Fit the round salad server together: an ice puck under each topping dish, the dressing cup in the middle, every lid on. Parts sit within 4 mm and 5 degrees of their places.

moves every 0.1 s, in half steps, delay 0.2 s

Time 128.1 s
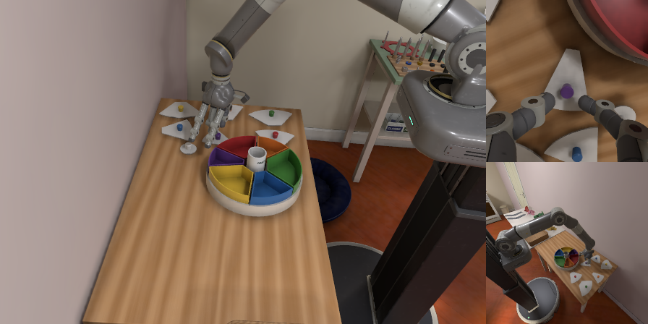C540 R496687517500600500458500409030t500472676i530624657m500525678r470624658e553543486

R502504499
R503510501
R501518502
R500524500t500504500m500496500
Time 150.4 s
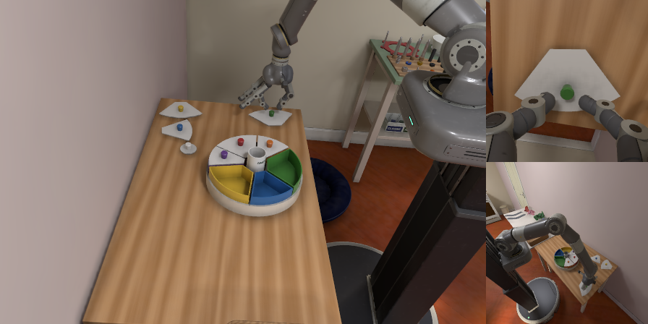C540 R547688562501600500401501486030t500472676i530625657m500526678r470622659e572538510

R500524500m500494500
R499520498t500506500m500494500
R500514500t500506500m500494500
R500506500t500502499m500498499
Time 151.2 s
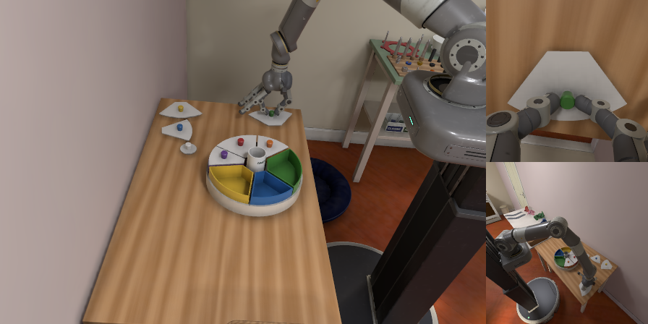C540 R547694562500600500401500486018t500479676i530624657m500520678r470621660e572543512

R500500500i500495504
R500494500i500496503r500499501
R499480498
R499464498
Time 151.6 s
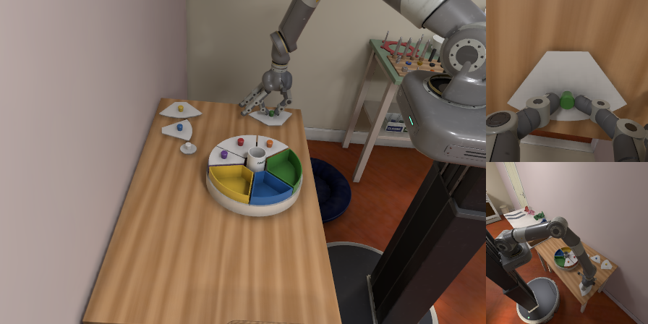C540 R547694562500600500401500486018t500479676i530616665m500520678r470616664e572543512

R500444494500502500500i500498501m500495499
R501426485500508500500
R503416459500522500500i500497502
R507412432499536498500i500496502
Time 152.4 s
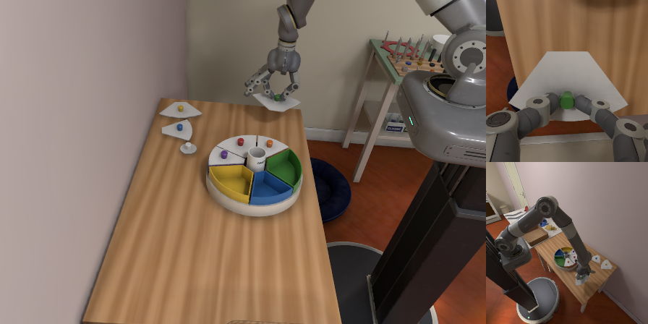C540 R548668547499600501401499512018t500478676i530608669m500520678r470616665e573518495

R507484390499560498500
R506494388497560499500
R509500389497558499500
R509500391499558498500
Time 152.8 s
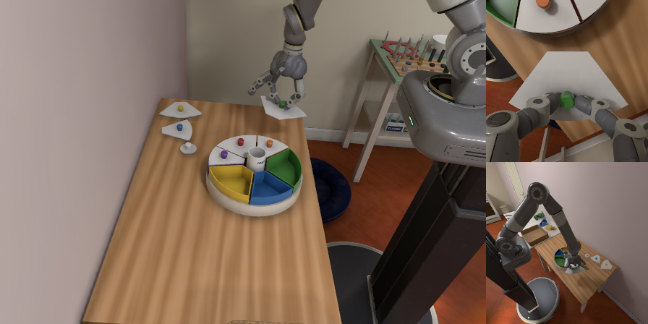C540 R549659522500600501417499556018t500478676i530608669m500520678r470616665e572506475

R507500390499558498500
R507500390498558501500
R509500389498558501500e503490415
R508500394500558500500e505494410
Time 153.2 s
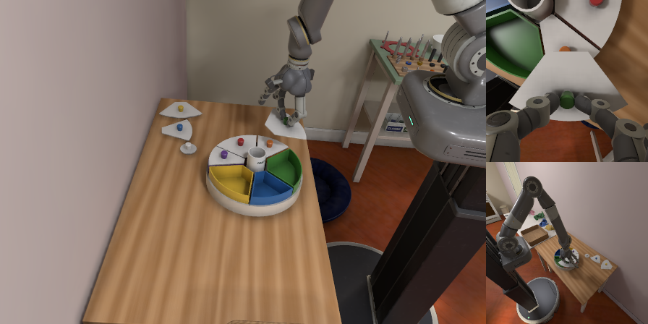C540 R551659494500600501456500590018t500478676i530608669m500520678r470616665e571502457

R506500405499550498500e510496423
R505502422497540499500e509498440
R503512453498526501500
R503524478500512500500
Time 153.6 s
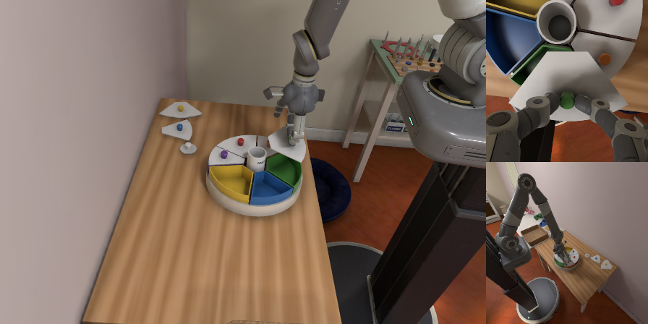C540 R553659472500600500496500600018t500478676i530608669m500520678r470616665e572500439

R500546494
R497562499498502501500
R500552500
R503530501
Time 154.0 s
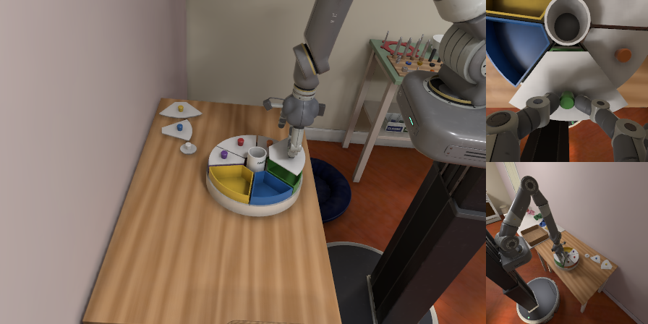C540 R553667467500600500505500600018t500478676i530608669m500520678r470616665e569503436

R502512499
hold
hold
hold
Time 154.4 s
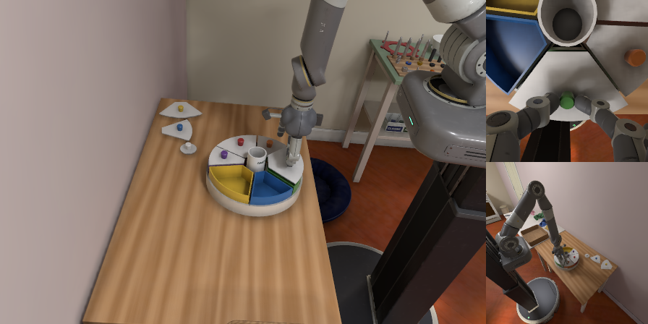C540 R554673467500600500506500600018t500478676i530608669m500520678r470616665e563509444

hold
hold
R498506501499500503500
R499512503495500504500
R501514502
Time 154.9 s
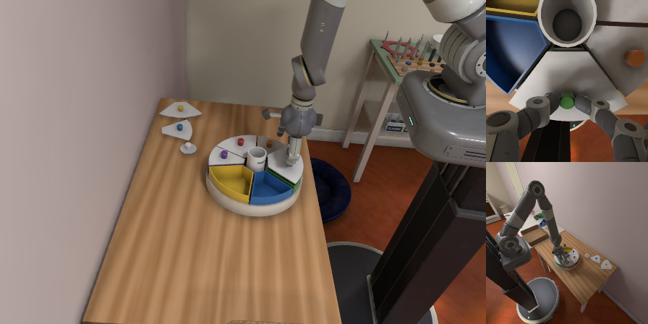C540 R554673467500600500506500600018t500478676i530608669m500520678r470616665e563508444

R500512500t500503499m500496498
R501508497t500501500m500499500
R500504500t500499500m500501500
R501502502499502503500t500498500m500502500
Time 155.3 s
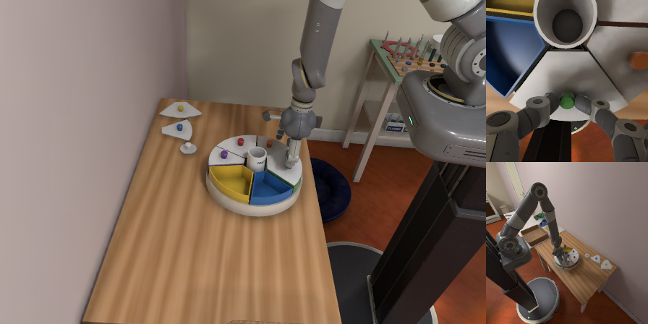C540 R553676467499600497506503600018t500478676i530608669m500520678r470616665e562510451

Rt500497500m500503500
R500500500500500500500m500502500
Ri500502499r500501499
Ri500509494r500505496
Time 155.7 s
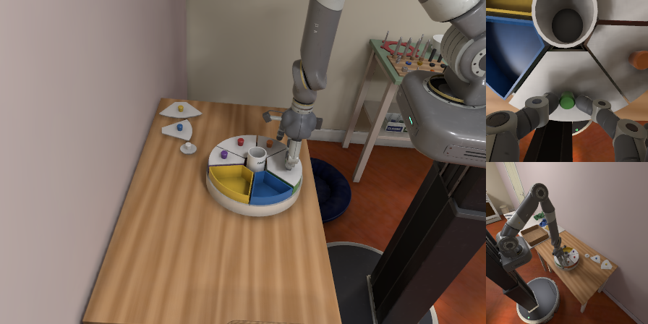C540 R554677467498600497506503600022t500477676i530608669m500522678r470616665e562511452

Ri500512492r500507494
Ri500512491r500507494
Ri500508493r500504496
Ri500505496r500504496
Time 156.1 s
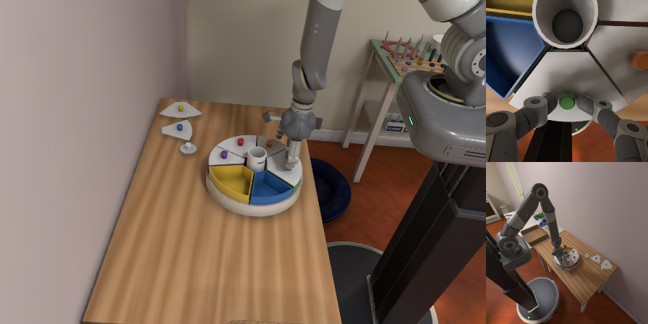C540 R553677467498600497506503600024t500475676i530615664m500523678r470620661e562511452

Rr500504496
Ri500502499r500503497
hold
R500498500
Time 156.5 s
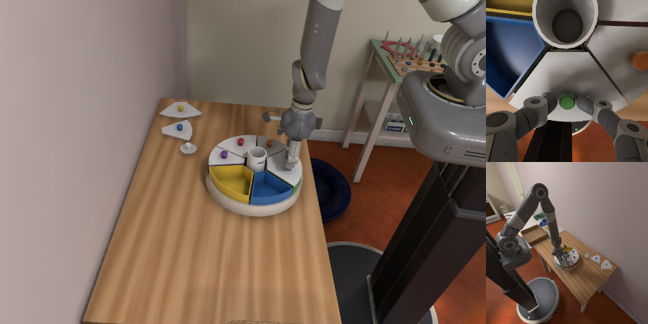C540 R553677467498600497506503600024t500475676i530625657m500523678r470620661e562511452

R500488500i500501499r500503497
R500476500
R500468500i500502498r500503497
R499466503t500497500m500503500r500507494
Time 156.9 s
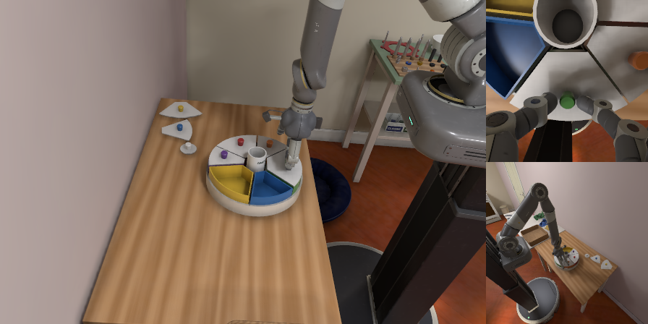C540 R553676467498600497506503600024t500475676i530623658m500523678r470619662e563510452

R489480518r500507494
R477494537500498500500r500508493
R457500567501496502500i500503497r500503497
R440500590501496504500
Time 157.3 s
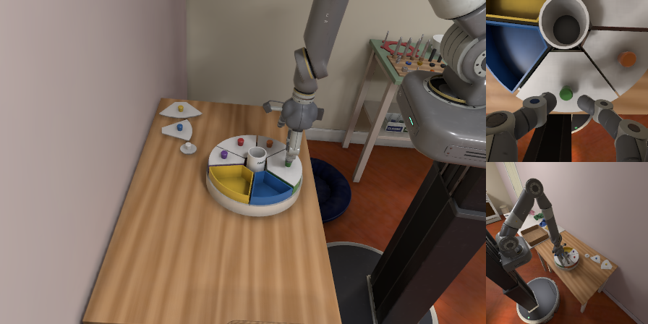C540 R552669469497600497506503600028t500473676i530623659m500525678r470622660e566505448

R432500597499496504500
R426500599501496504500
R420502593501496504500
R417504585501496504500
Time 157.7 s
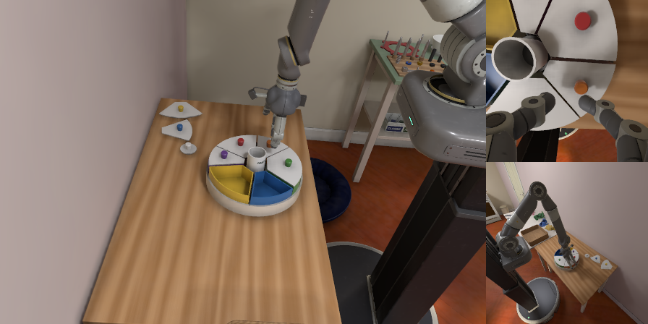C540 R540669487495600497503503600030t500472676i530623659m500526678r470624657e562511452

R412508576502496506500
R407516570502496506500
R400526561502496506500
R395534551502496506500
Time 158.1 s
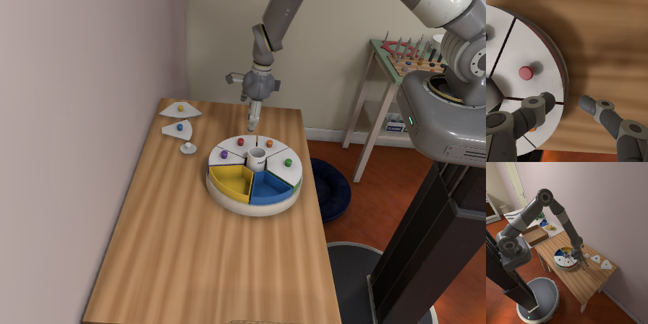C540 R524670505494600497500503600030t500472676i530622659m500526678r470625657e555521458

R390542542502496506500
R386544537503496508500
R389540527503496508500
R393536522
